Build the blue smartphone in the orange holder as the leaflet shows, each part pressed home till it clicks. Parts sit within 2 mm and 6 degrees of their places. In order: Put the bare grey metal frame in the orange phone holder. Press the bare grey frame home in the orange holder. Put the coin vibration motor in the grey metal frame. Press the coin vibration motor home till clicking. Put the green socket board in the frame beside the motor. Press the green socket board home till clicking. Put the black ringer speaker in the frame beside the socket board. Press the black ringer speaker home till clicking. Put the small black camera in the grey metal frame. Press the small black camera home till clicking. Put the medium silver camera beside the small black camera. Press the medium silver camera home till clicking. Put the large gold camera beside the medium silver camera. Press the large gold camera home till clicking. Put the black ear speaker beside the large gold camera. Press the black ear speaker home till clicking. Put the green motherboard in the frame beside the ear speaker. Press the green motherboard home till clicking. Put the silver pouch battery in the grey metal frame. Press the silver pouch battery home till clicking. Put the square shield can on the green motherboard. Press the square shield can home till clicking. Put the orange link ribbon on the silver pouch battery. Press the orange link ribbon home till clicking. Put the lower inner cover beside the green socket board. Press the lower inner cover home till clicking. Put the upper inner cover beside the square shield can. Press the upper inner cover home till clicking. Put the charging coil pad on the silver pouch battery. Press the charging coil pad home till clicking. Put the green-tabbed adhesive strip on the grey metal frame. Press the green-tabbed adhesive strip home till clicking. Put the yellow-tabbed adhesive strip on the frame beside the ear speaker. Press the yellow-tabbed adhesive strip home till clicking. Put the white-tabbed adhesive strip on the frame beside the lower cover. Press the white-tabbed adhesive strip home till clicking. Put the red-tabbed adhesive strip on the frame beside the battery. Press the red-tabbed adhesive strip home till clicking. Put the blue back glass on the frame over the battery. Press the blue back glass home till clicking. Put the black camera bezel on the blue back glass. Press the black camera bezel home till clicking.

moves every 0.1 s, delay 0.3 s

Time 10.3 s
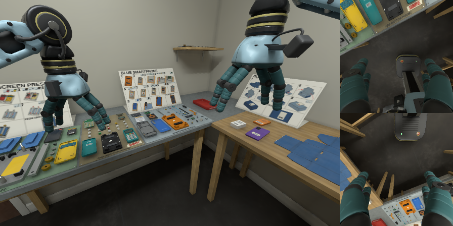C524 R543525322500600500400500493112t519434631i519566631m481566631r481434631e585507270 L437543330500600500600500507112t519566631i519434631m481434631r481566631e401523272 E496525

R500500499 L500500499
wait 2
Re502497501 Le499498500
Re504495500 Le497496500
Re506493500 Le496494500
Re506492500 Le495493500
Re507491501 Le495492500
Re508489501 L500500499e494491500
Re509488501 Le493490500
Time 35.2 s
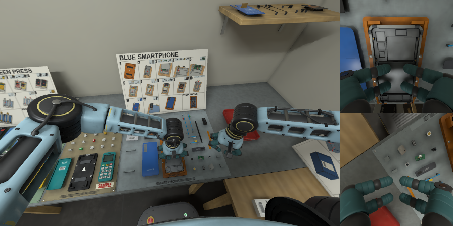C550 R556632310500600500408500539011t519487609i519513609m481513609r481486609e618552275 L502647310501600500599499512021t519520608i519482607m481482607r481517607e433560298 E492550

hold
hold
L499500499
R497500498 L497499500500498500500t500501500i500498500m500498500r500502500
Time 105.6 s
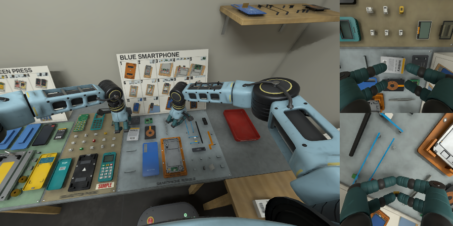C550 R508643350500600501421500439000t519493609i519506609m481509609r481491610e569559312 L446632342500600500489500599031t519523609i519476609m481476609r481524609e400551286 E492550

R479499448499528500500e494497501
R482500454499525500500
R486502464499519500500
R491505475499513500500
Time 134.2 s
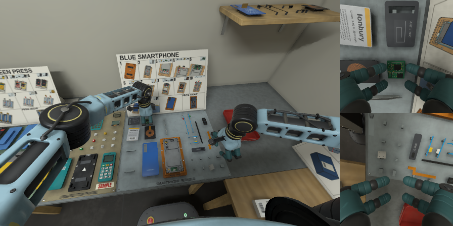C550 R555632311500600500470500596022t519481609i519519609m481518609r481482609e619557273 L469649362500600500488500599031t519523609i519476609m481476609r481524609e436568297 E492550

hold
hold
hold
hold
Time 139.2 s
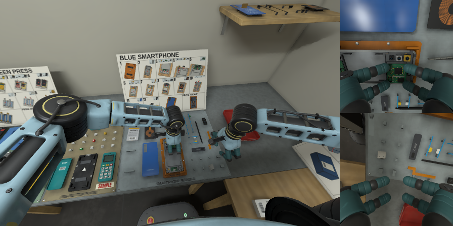C550 R555632311500600500470500596022t519481609i519519609m481518609r481482609e619557274 L503646323500600500488500599023t519519609i519481609m481480609r481520609e437561298 E492550

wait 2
L500501499499500500500
L500502499498500500500
L500503499
L500502499
L500502499
hold
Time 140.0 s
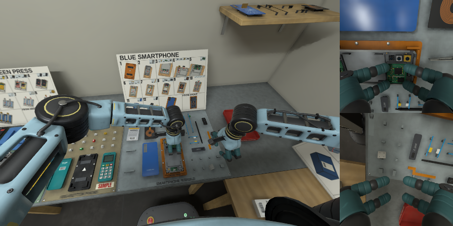C550 R555632311500600500470500596022t519481609i519519609m481518609r481482609e619557273 L503647323500600499488501599023t519519609i519481609m481480609r481520609e437562298 E492550

hold
hold
hold
hold
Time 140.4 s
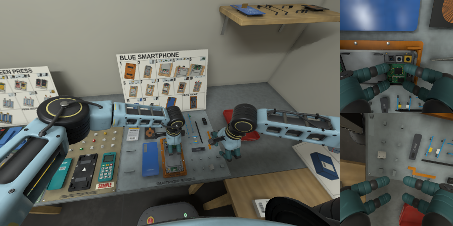C550 R555632311500600500470500596022t519481609i519519609m481518609r481482609e619557273 L503648323500600498488502599023t519519609i519481609m481480609r481520609e437562298 E492550

Lt500501500i500499500m500499500r500501500
Lt500503500i500497500m500497500r500503500
Lt500504500i500496500m500496500r500504500
Lt500504501
Li500497501m500496501
Lt500501500
L500498498
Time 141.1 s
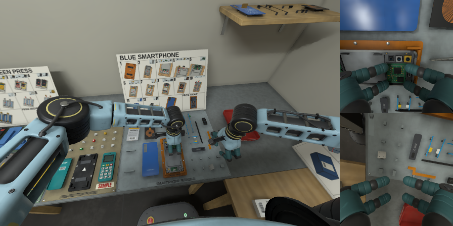C550 R555632311500600500470500596022t519481609i519519609m481518609r481482609e619557273 L503648323500600498488501599029t519523609i519478608m481478608r481523609e437562298 E492550

L499497498i500497501
L499494498m500497501
L499494499i500499500m500498501
L499495499i500501500m500501500
hold
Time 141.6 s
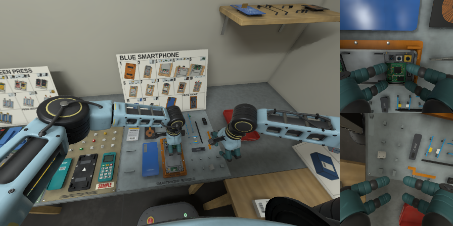C550 R555632311500600500470500596022t519481609i519519609m481518609r481482609e619557273 L503647323500600498488502599032t519524609i519476609m481476609r481524609e437562298 E492550

hold
hold
L501500502501500499500
L504500505501500497500
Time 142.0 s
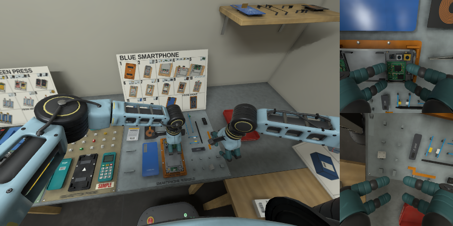C550 R555632311500600500470500596022t519481609i519519609m481518609r481482609e619557273 L503646323500600498488501599032t519524609i519476609m481476609r481524609e437561298 E492550

L507500511501500495500
L509500514502501494500
L508500513502500494500
L506500510502500495500
L503501505
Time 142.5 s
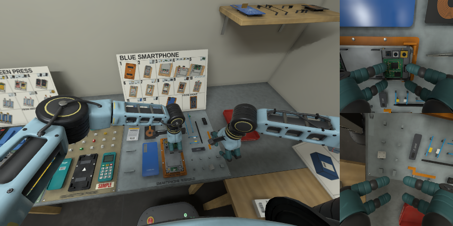C550 R555632311500600500470500596022t519481609i519519609m481518609r481482609e619557273 L505646326504600499489501599032t519524609i519476609m481476609r481524609e438562298 E492550

L501503502
L500505499
L500506499
L499506499
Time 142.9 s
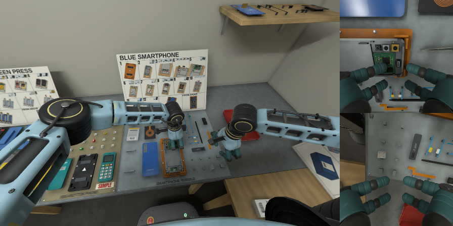C550 R555632311500600500470500596022t519481609i519519609m481518609r481482609e619557273 L507646329508600501489500599032t519524609i519476609m481476609r481524609e438563298 E492550

L499505499
L499505500
L499504500i500498503
hold
